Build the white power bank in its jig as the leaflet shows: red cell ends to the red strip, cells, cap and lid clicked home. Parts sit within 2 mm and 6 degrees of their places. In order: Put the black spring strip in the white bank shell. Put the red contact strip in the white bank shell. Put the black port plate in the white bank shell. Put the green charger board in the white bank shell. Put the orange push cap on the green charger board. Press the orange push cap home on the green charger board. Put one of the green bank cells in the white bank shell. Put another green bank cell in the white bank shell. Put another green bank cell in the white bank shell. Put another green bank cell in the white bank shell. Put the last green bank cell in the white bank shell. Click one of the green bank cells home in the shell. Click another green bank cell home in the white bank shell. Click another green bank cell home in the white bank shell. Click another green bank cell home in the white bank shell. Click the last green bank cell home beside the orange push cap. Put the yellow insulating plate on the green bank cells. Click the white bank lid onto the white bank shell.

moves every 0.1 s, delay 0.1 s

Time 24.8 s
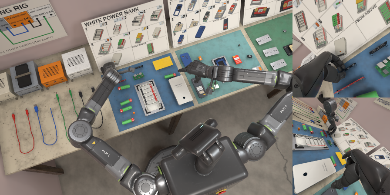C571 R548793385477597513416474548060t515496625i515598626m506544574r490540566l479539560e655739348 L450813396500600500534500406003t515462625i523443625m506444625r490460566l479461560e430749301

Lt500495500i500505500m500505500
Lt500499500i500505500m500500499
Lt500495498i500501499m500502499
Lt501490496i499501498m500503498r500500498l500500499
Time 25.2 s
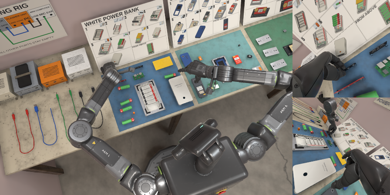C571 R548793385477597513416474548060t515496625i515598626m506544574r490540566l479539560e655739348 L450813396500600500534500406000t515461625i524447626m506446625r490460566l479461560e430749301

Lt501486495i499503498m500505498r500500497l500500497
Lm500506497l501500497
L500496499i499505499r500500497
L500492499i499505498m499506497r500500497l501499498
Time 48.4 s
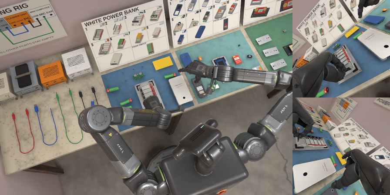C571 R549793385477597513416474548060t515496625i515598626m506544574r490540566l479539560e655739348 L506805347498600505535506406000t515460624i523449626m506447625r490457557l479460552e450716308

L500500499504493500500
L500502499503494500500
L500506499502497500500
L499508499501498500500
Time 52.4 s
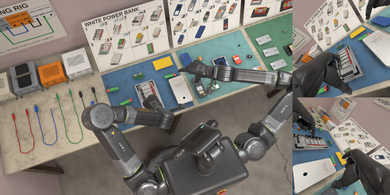C571 R549793385477597513416474548060t515496625i515598626m506544574r490540566l479539560e655738348 L505804349498600509546509412063t515508624i515405626m506456575r490460566l479461559e453716310

L492499516499486500500i500510488
L489499524499478499500i500505493e512504510
L486499532499471499500t500499497i500504492e514508514
L483499536499467499500t500495493i500503493e509520517
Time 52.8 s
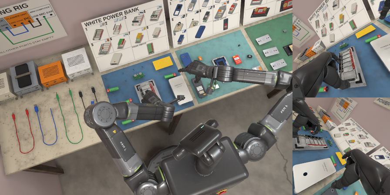C571 R549793385477597513416474548060t515496625i515598626m506544574r490540566l479539560e655739348 L501804358496600506570507429044t515497625i515418614m506456574r490460566l479461559e457718314

L482499538498465499500t500490486e510525519
L481500538498465498500t501490490i500501500e514522518
L482498538499465498500t500496500i501504499m500500498r500500498l500500499e521518518
L482499538500465499500t499501499i500500499m500501500r500500501l501500500e523520518
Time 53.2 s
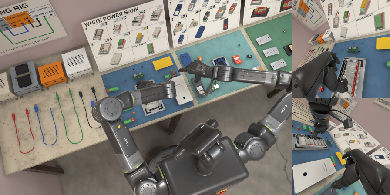C571 R549793385478597513416474548060t515496625i515598626m506544574r490540566l479539560e655739348 L494804374497600501596503471032t516486614i516421610m506456574r490460566l479461559e462727321

L482499538500465499500t499500498i500499500m500500501r500500501e527521518
L482502537500467498500t500498497i500501501m500500499r500500499l501500500
L483504535501469498500t500499494i500499500m500499500r499500500
L485509529501474499500t500499500i500502499r500500499e530538516
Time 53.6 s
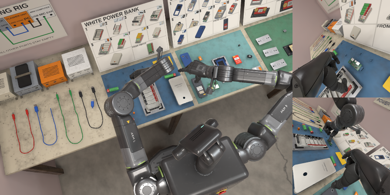C571 R549793385477597513416474548060t515496625i515598626m506544574r490540566l479539560e655739348 L488805388499600499599501512032t515486613i516422610m506456573r490460565l479461559e474737329

L488514521501480499500t500502498i500498499m500500501r500500501l500500501e526540512
L492514512501487499500t500500498i500499500e519531508
L495509506501493500500e513518503
L498504501e506509502
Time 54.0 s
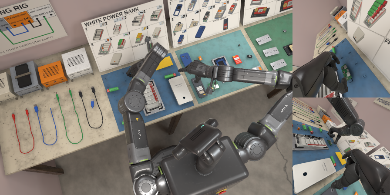C571 R549793385478597513416474548060t515496625i515598626m506544574r490540566l479539560e655739348 L484810396501600499593499537032t515486610i516421609m506456574r490460566l479461560e482749332

hold
L499499499
hold
hold
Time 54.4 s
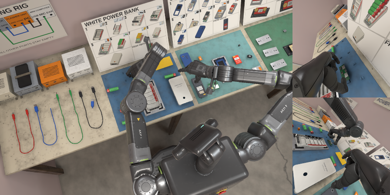C571 R549793385477597513416474548060t515496625i515598626m506544574r490540566l479539560e655739348 L484811396500600500593500538032t516485608i516421609m506456574r490460566l479461560e482750332

L499501499
L499504499
L499509499500501501500e501512499
L500513498e500518500
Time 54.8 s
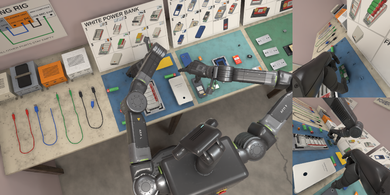C571 R549793385477597513416474548060t515496625i515598626m506544574r490540566l479539560e655739348 L484813396500600500593500537032t516485608i516421609m506456574r490460566l479461560e482752332

L499512498
L499508499
hold
L500501498
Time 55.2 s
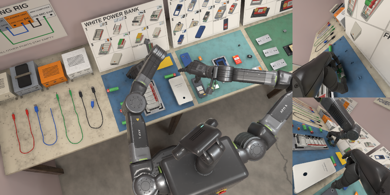C571 R549793385477597513416474548060t515496625i515598626m506544574r490540566l479539560e655739348 L483816396499600500593501537032t515485608i516420609m506456574r490460566l479461560e482755332

hold
hold
Lt501498499
Lt501495499
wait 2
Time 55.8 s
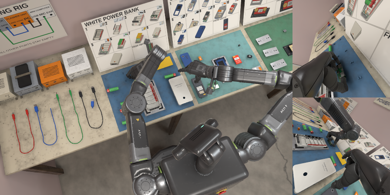C571 R549793385477597513416474548060t515496625i515598626m506544574r490540566l479539560e655739348 L484816396499600500593501537028t516482607i516420609m506456574r490460566l479461560e482756332

Lt500499500i500502500
Lt500497499i500505499m500500498r500500498l500500498
Lt500496499i501507499m500500497r500500497
L500496498m500500497l501500497
L500492498m500500497r500500497l501499497e499502500
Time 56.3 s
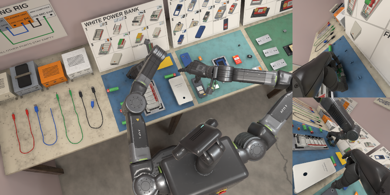C571 R549793385477597513416474548060t515496625i515598626m506544574r490540566l479539560e655739348 L484816396499600500593501537028t516481606i516421609m506456572r490460564l479461558e482756332

L500485498501501500500m500500497r500500497e495499499
L500480498501503499500m500500497r500500497l501500498e492494499
L501479495500508500500m500500497r500500497l500500498
L502484491500514500500
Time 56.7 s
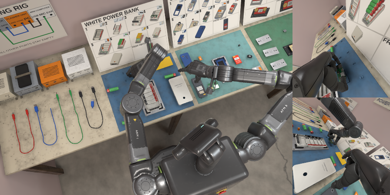C571 R549793385477597513416474548060t515496625i515598626m506544574r490540566l479539560e655739348 L484809395499600500596501530028t516482606i516421610m506456567r490460560l479460554e478753331

L505491487500523500500m500500497r500499497l500500498e470485492
L506496484499529499500e466484488
L507499481499534500500m500500497r500499498l500499498e465486486
L508499480499536500500e465488484
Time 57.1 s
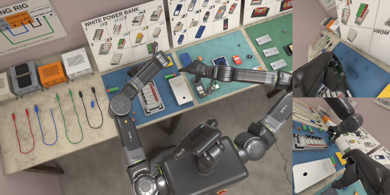C571 R549793385477597513416474548060t515496625i515598626m506544574r490540566l479539560e655739348 L486808390500600500600500495028t516482606i516421610m506456565r490459558l479460553e464747327

L508499479499538500500e466490483
L508499480499538499500m500499499r500499499l500499499e468491482
L509499480500538499500e468495480
L509499480500537500500e469500479
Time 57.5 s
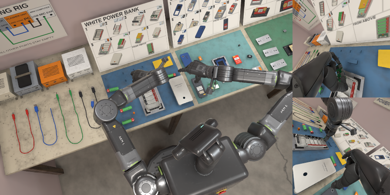C571 R549793385477597513416474548060t515496625i515598626m506544574r490540566l479539560e655739348 L490808381499600500579500439028t516482606i516421610m506455563r490458557l478459551e451744320

L509499479500538500500r499499499e470500478
L508499480499537500500e471500477
L508499480499537500500e474499477
L508498480500538500500e475499475
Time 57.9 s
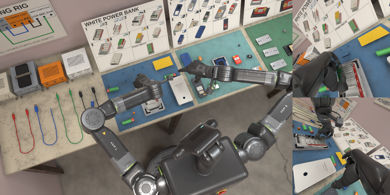C571 R549793385477597513416474548060t515496625i515598626m506544574r490540566l479539560e655739348 L494808374498600499538500407028t516482606i516421610m506455563r490457556l478458551e439743311

L508499479500538500500e474500473
L508499479500538500500e477501474
L508500480500538500500e481501476
L508499481500538499500e482500476
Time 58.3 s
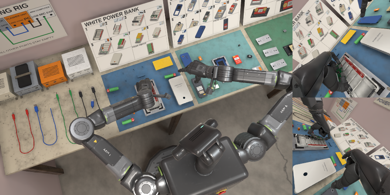C571 R548793385477597513416474548060t515496625i515598626m506544574r490540566l479539560e655739348 L497808367497600500492500400028t516482606i516421610m506455563r490457556l478458551e430743300

L508498480500538499500e485499478
L508499480500537500500e488499482
L508499480500537500500e493497487
L508499481500538500500
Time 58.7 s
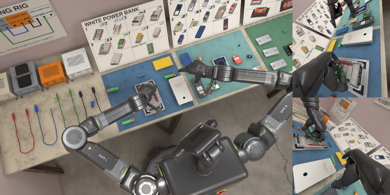C571 R548793385477597513416474548060t515496625i515598626m506544574r490540566l479539560e655739348 L501808359497600502442500418028t516482606i516421610m506455563r490457556l478458551e425742293

L508499481500537500500
L507502482500534500500
L506503485500529500500
L505504488500522499500
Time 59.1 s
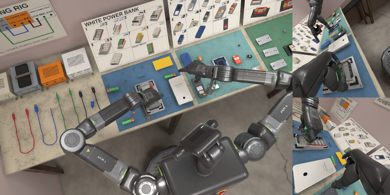C571 R548793385478597513416474548060t515496625i515598626m506544574r490540566l479539560e655738348 L504808352498600503412500453028t516482606i516421610m506455563r490457556l478458551e424745292

L503503492500514500500
L501502496500507500500
hold
hold
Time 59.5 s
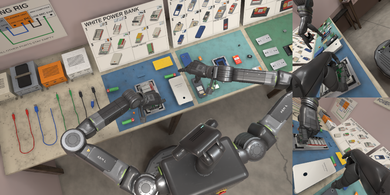C571 R548793385477597513416474548060t515496625i515598626m506544574r490540566l479539560e655738348 L505810350499600503406500465028t516482606i516421610m506455563r490457556l478458551e424748292

L500499499
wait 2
L500499499498501499500
L501499498497501499500
L501501498496501498500
L501503498496501498500
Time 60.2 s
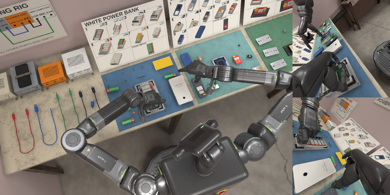C571 R548793385477597513416474548060t515496625i515598626m506544574r490540566l479539560e655738348 L505810350500600501406500466028t516482606i516421610m506455563r490457556l478458551e425749293

L500507499497501498500
L500508499
L499506499500500500500
L500503499
